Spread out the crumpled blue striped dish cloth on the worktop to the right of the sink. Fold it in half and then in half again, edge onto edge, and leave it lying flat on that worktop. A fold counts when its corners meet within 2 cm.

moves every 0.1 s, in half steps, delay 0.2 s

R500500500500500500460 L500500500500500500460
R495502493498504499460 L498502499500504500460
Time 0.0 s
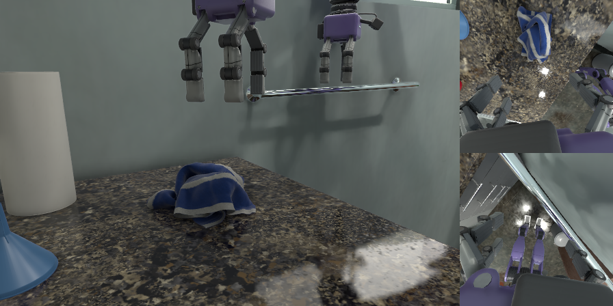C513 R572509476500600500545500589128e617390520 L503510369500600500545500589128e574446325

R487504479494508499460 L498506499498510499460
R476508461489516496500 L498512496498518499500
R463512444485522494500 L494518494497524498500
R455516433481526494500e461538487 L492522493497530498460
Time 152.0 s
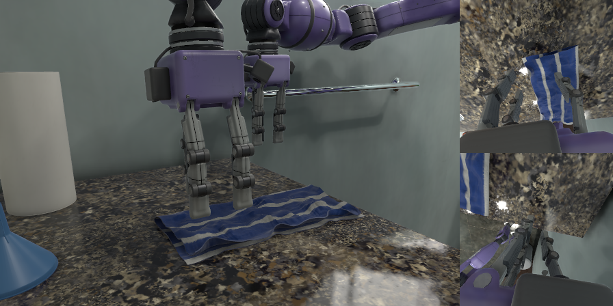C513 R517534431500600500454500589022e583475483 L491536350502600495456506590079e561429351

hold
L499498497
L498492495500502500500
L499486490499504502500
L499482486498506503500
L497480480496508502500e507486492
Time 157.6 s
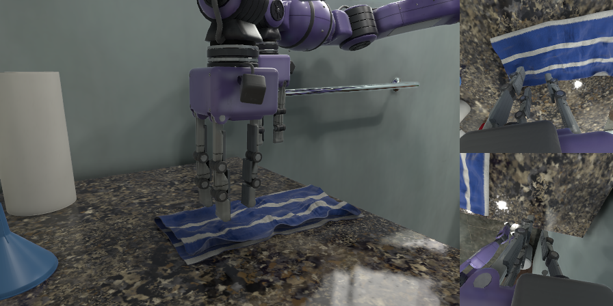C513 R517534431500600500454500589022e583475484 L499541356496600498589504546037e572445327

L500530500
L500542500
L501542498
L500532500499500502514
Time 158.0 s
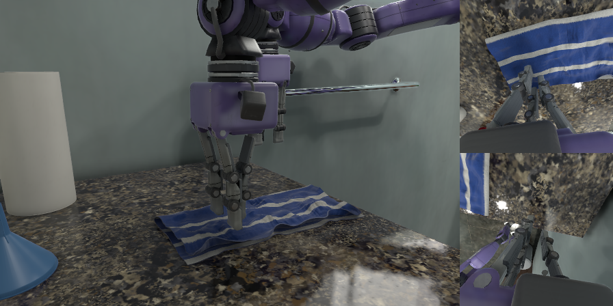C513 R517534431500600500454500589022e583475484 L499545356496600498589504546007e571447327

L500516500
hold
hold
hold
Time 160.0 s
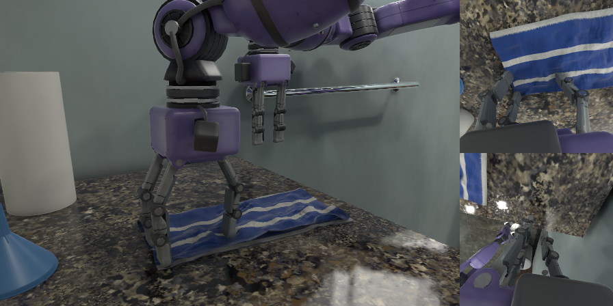C513 R517534431499600500454500589022e583475484 L487551350497600499589503546089e565458332

L515460506499500502490
L534462513500500500460
L547474518502500497460
L551486520503500495460
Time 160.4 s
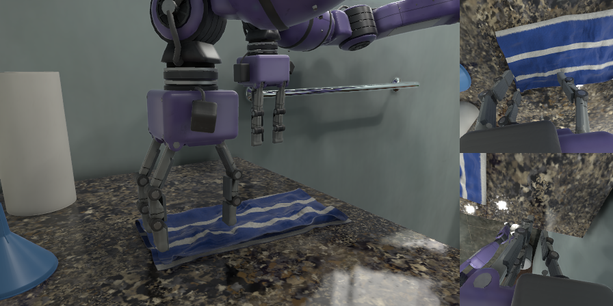C513 R517534431500600500454500589022e583475484 L488545350497600498589504546088e566455331

L553490521503500495460
L553490521502500497460
L555488520503500495460
L555488520503500495500
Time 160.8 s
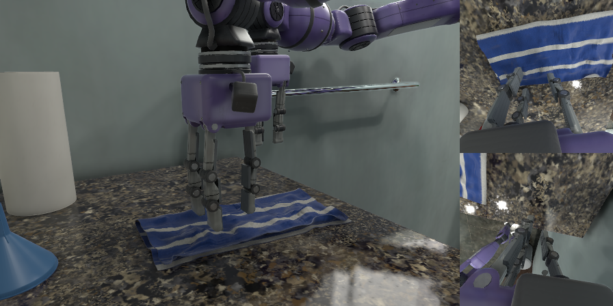C513 R517534431500600500454500589022e583475484 L499542354499600500589501546048e571448327

L554490519503500495500
L553494521503500495500
L548500520
L543506517502500497500
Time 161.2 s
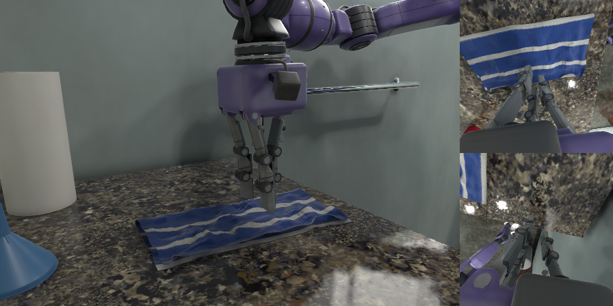C513 R517534431500600500454500589022e583475484 L510540358501600501589498546008e577440324

L533512514
L525516512
hold
L504502500
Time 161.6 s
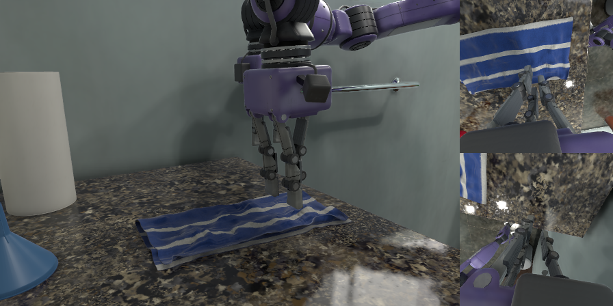C513 R517534431500600500454500589022e583475484 L520541363503600502589496546008e579436324

L500500500
hold
L500502500
L501512498500502500500
L503524495500504500500
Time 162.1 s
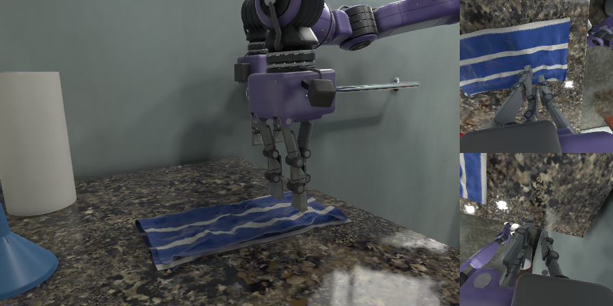C513 R517534431500600500454500589022e583475484 L521542363504600502589496546008e580436324

L502534492500504500500
L501536494500504500500
L500530496
L501522498500502500514
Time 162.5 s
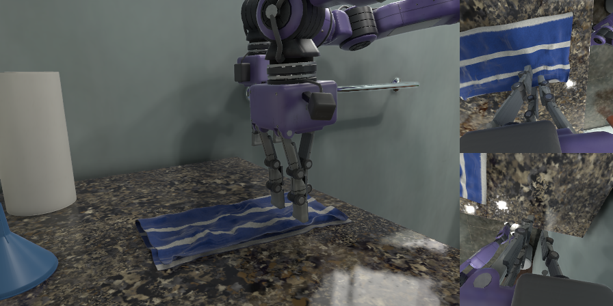C513 R517534431500600500454500589022e583475484 L521547362504600502590496544008e579438324

hold
L503510499
hold
hold
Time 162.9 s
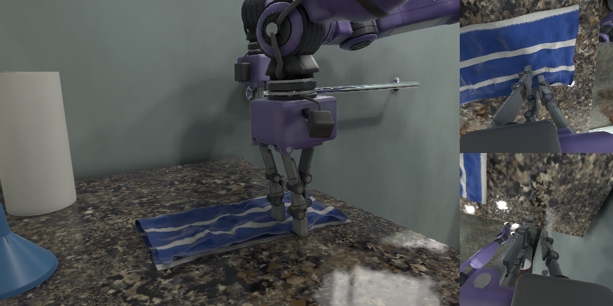C513 R517534431499600500454500589022e583475484 L521550362504600502590496542007e578441324

hold
L503510499501500498514
L508510502
L513508505498500499521
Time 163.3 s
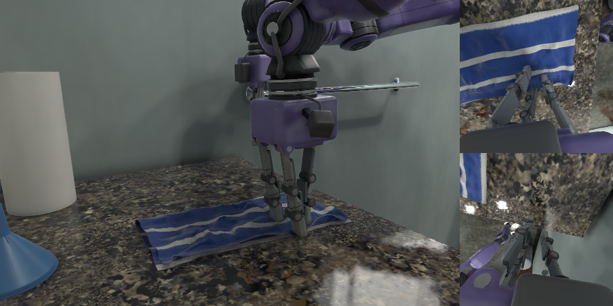C513 R517534431500600500454500589022e583475484 L521550362503600502591496542020e578441324

L517506507
L515506506501500498517
L517506507501500498500
L515506506500500500517
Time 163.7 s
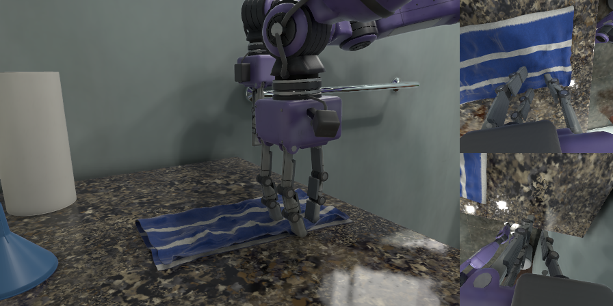C513 R517534431500600500454500589022e583475484 L523550363503600501591496542047e578440323

L517506507
L515506506501500498518
L515506506
L515506506
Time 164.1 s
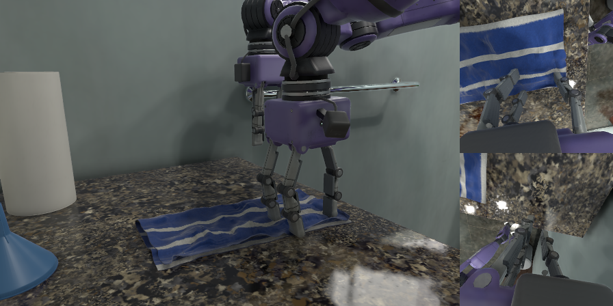C513 R517534431500600500454500589022e583475484 L526551364503600502591497542076e579439323

L516508504
L518508505
L513498505
L509482505500500496490
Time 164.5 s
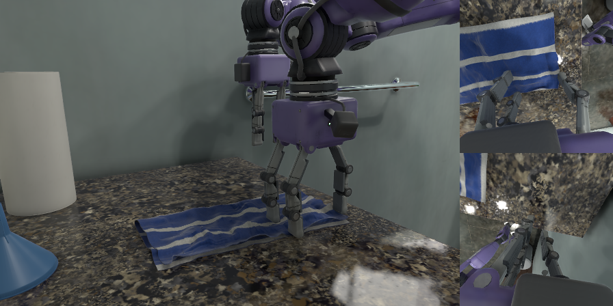C513 R517534431500600500454500589022e583475484 L529551366502600502591497542091e580438323

L504468514499500502464
L506462526496500507500
L510472543496502511500
L509484549495502513500
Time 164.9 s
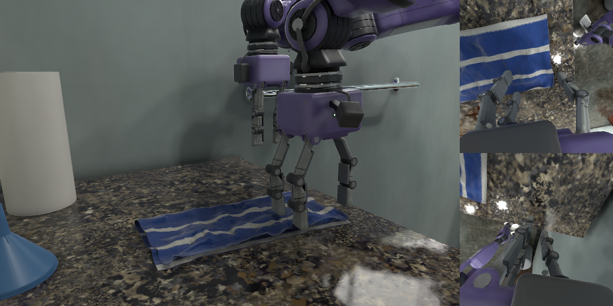C513 R517534431500600500454500589022e583475484 L531549367503600501591497542090e581435323

L509492542495502509500
L507496529496502507500
L503498515
hold
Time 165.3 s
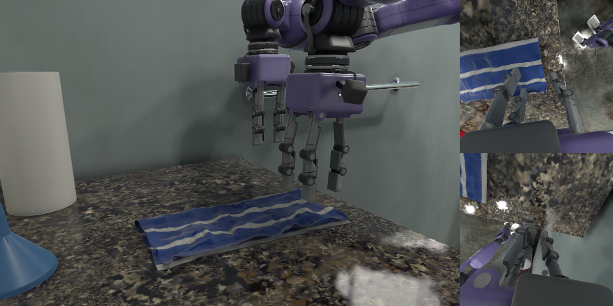C513 R517534431500600500454500589022e583475484 L533543376494600497591507541054e581435323

hold
hold
L496514500
L493528501500502500500
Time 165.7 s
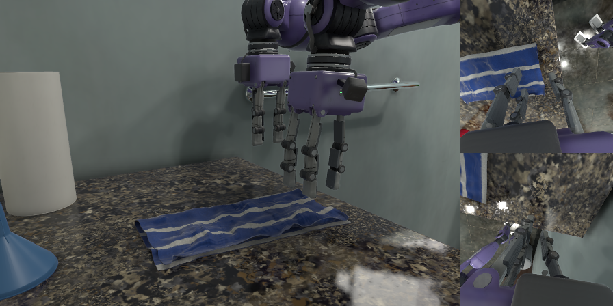C513 R517534431500600500454500589022e583475484 L533543378492600496591509540055e580435324

L493536501
L496534500500502500500
L498530499
L500524500
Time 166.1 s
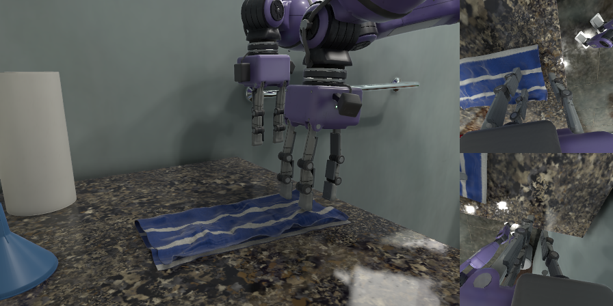C513 R517534431500600500454500589022e583475484 L532549378492600496591508540055e578439324

L500522500499500502488
hold
hold
L490518497500500504500
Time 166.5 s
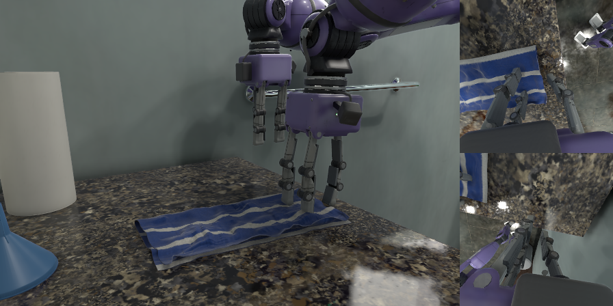C513 R518534431499600499454500589022e583475484 L533551379493600497592507539055e577442324

hold
hold
L489520496497500505490
L489520496497500505490
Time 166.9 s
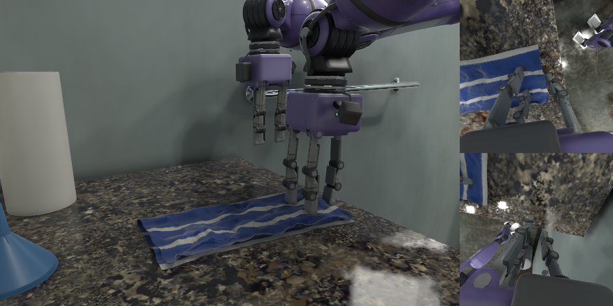C513 R518534431499600499454500589022e583475484 L533550379494600498592506539044e577442324

L487522495499498506493
hold
hold
hold
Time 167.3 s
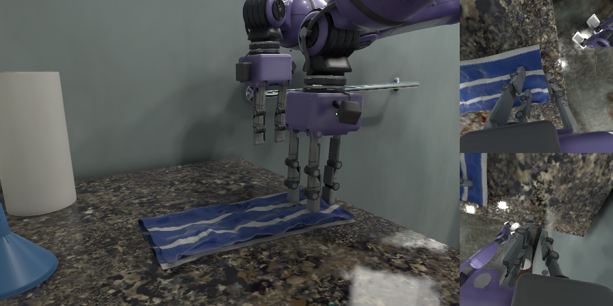C513 R518534431499600500454500589022e583475484 L533550379495600498592505539037e577442324

L485520494496500507490
L485520494496500507490
L488520493498498508495
L488520493
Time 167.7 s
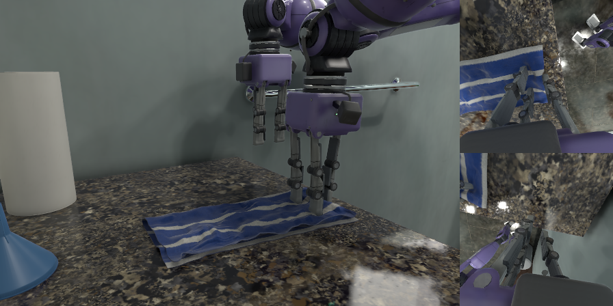C513 R518534431499600499454500589022e583475484 L534550379495600498592506539026e577442324

L488520493497500505490
L488520493498500503490
L488518493498498503495
hold
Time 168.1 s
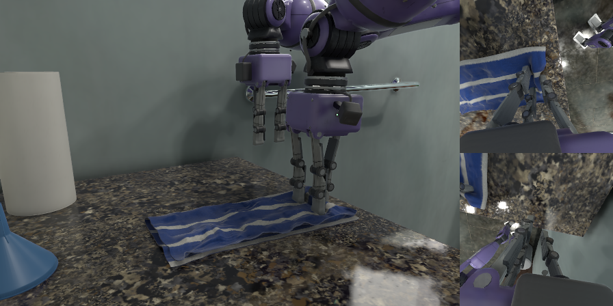C513 R518533431499600499454500589022e583475484 L533550379494600497592507539016e577442324

hold
hold
hold
hold
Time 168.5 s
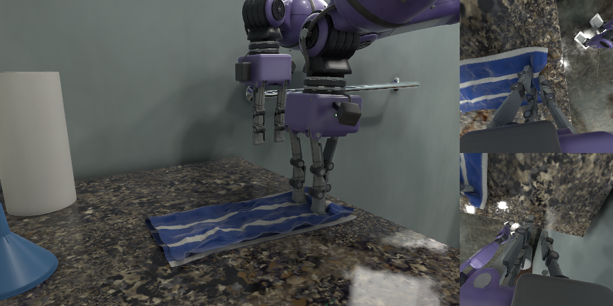C513 R517534431499600500454500589022e583475484 L533551379493600497592508540011e577442324

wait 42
L496518495499500502495
L496518495499500502495
L496518495499500502495
hold
hold
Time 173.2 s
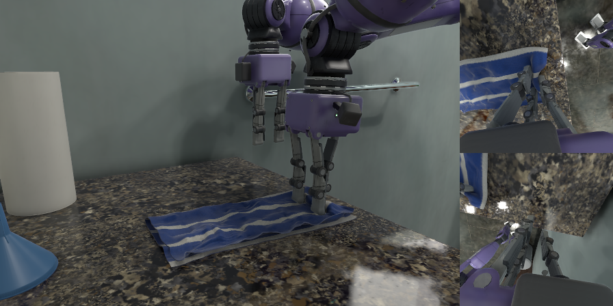C513 R517533431499600500454500589022e583475484 L533551379492600497592508539010e577442324

L501516498
hold
hold
hold
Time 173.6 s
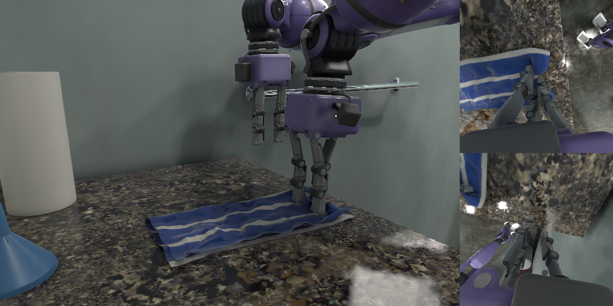C513 R517534431499600500454500589022e583475484 L532551379491600496591510539002e577442324

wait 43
L499512497
L496500495502500497500
L488486493
L482464492502500497500
L480450491502498497500
L483456493502498497500
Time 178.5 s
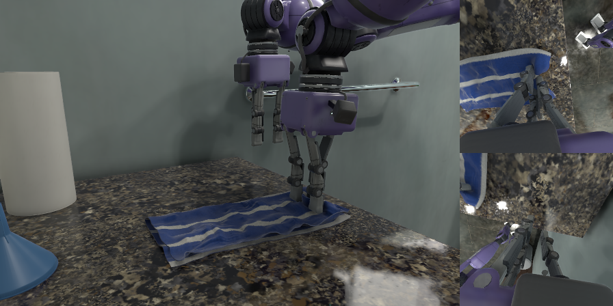C513 R517534431500600500454500589022e583475484 L530549378493600497592508539001e577441324

L490470494
L492486498
hold
L500500500
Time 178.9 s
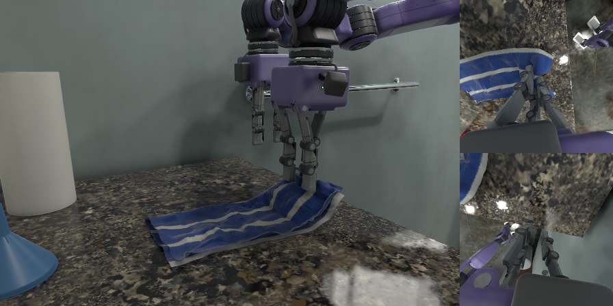C513 R517534431499600500454500589022e583475484 L527540376495600498591506540001e579436324

hold
hold
hold
L487492495501500498500
L470482488500498496500
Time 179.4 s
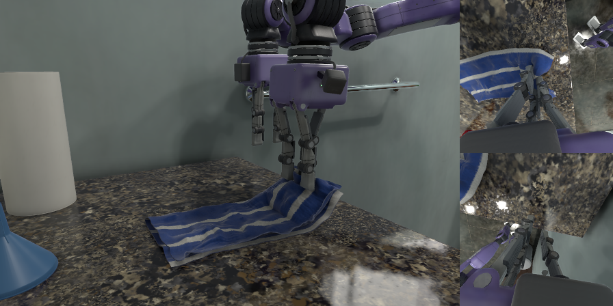C513 R517534431499600500454500589022e583475484 L527540376495600498591506540001e579436324

L450474479500496496500
L435474472503496495500
L429478471502496497500
L429490471501496498500e475526511
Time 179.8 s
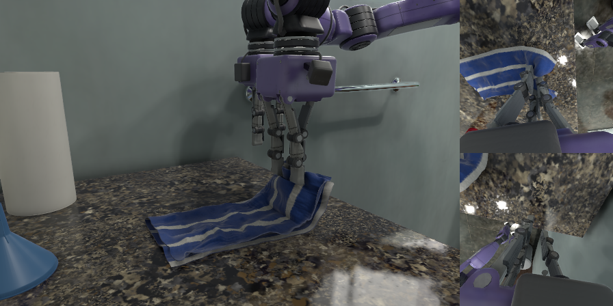C513 R517534431499600500454500589022e583475484 L522537374497600498591504541001e578437324

L433508471501498498500e471530516
L434520474
L439532474
L441534474
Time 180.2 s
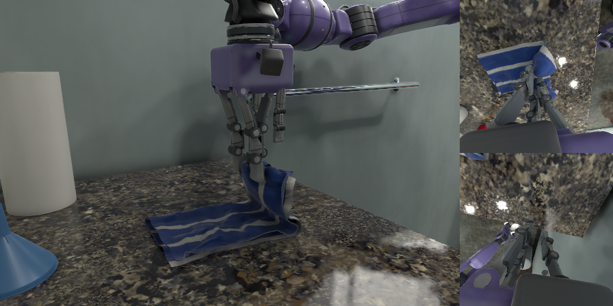C513 R517534431499600500454500589022e583475484 L505534367500600501590500544001e573443327

L447534477
L454532481
L463528484
L472522489
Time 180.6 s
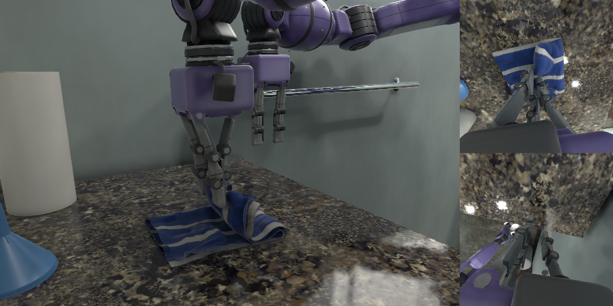C513 R517534431499600500454500589022e583475484 L492541362500600501590499544001e566453331

L485512494
hold
hold
hold
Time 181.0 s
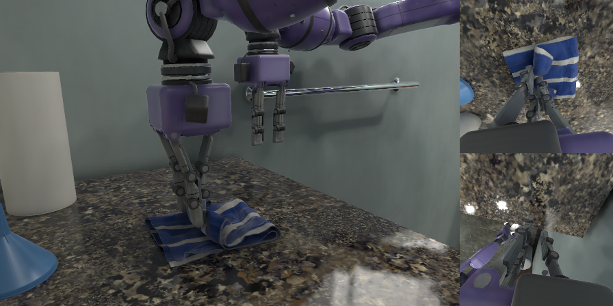C513 R517534431499600500454500589022e583475484 L486545359500600501590499544001e563458334

L500502500
L498504499
L490508497
L481514494
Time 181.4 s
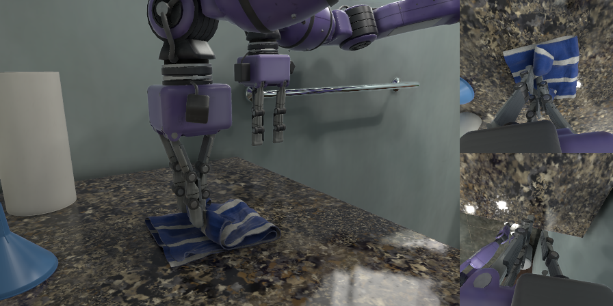C513 R517534431500600500454500589022e583475484 L486545359500600500590500544001e563458334

L482518495
L488520498498500499523
L494512499
L498504499
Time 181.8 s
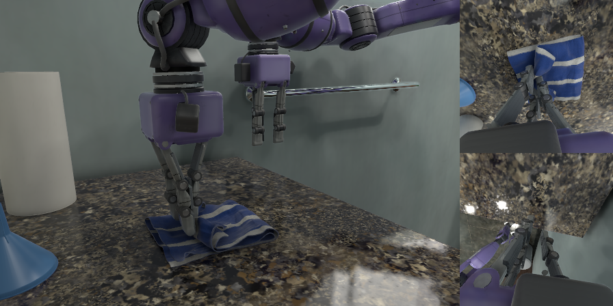C513 R517534431500600500454500589022e583475484 L483548358500600500590500544001e561461337

hold
hold
hold
L498500499500500500524
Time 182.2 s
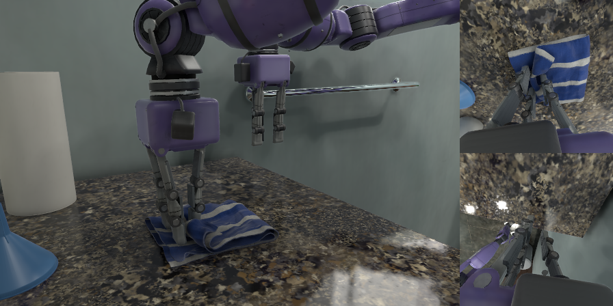C513 R517534431500600500454500589022e583475484 L482549358500600500590500544024e560463338

L489494496
L478488490
L468488484
L461494483
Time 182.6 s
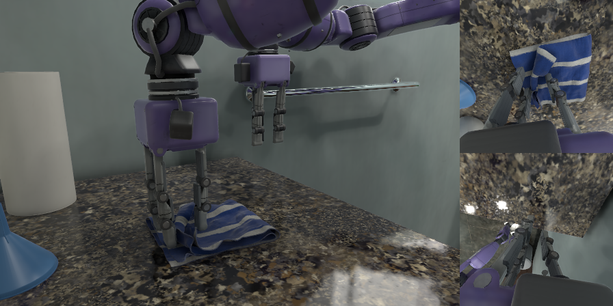C513 R517534431500600500454500589022e583475484 L481549357500600500590500544047e560463338

L458500481
L458502481
L460496482
L463486484499500502500
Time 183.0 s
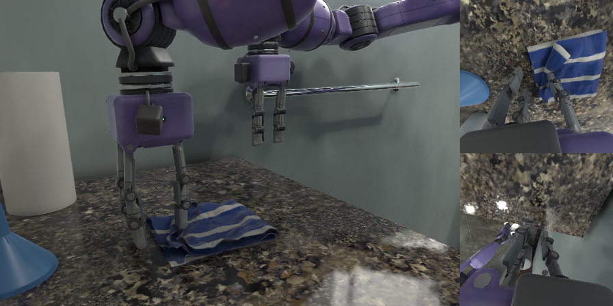C513 R517534431500600500454500589022e583475484 L473547353501600500590499544048e555467345

L475464488
L486446492
L494448494
L497466498
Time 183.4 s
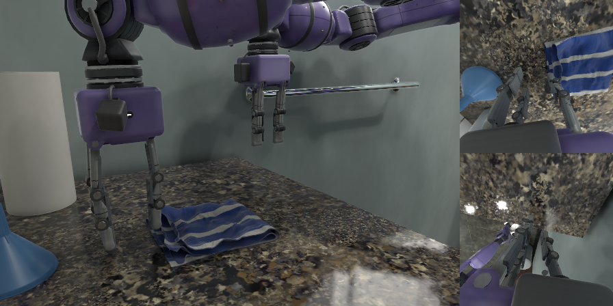C513 R517534431500600500454500589022e583475484 L466544350501600501590499544048e549469355

L497484501
hold
hold
hold
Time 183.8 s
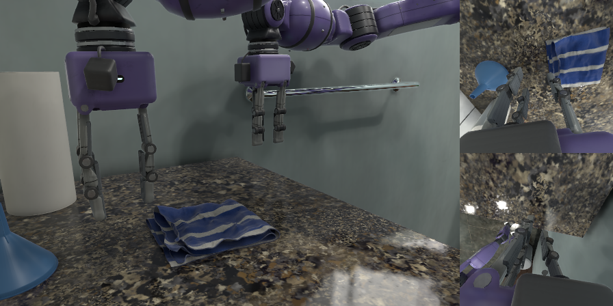C513 R517534431500600500454500589022e583475484 L465535349500600500590500544048e549465355

L518502501500500500461
L537504503499500502500e537478431
L554504503e550466420
L567504503501500503500
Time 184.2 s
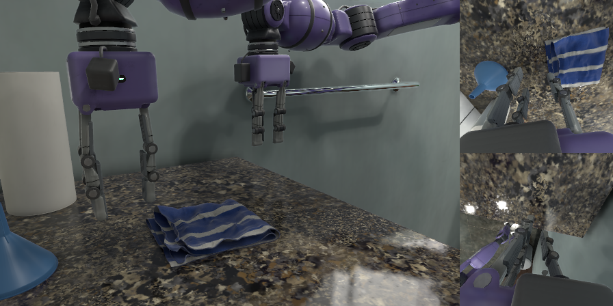C513 R517534431500600500454500589022e583475484 L466536350500600500590500544048e550465352

L572506506
L570506510
L565512511500500500500
L559520510
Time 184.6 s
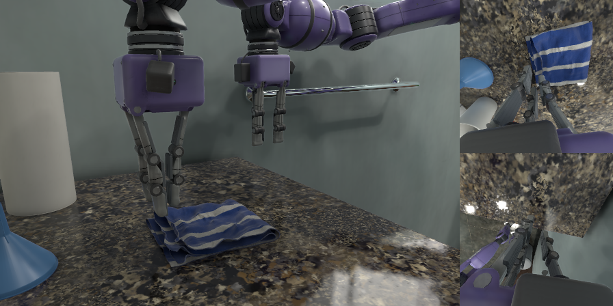C513 R517534431500600500454500589022e583475484 L480537350498600498590503544009e562456336

L550530512
L539536513
L526538510
L514536508
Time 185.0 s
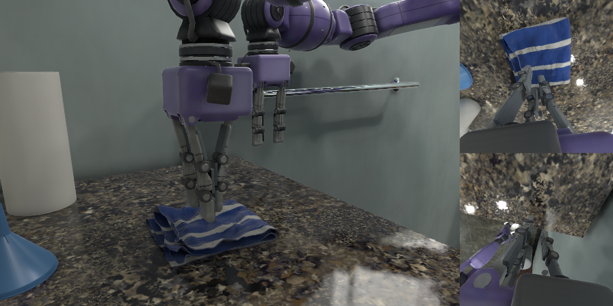C513 R517534431500600500454500589022e583475484 L492541353497600498590504544009e569450329

L507532504
L503526502500500500514
L500514500
L500506500
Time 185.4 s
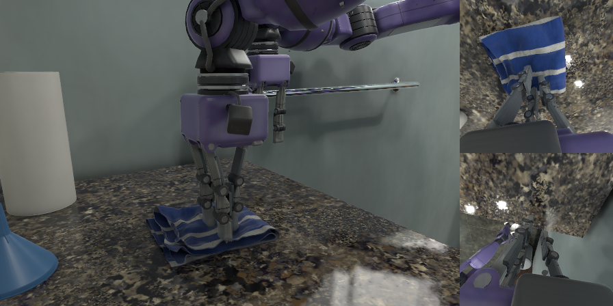C513 R517534431500600500454500589022e583475484 L496549355497600498590503544009e570452328

hold
hold
hold
L501508498502500501515
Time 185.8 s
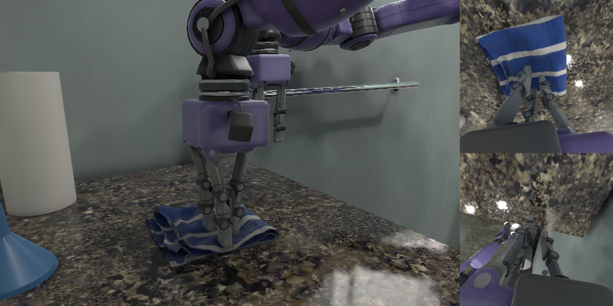C513 R517534431499600500454500589022e583475484 L496550355497600498590504544015e569453328

L495506497
L488504493501500498523
L483504493
L483504493500500500521
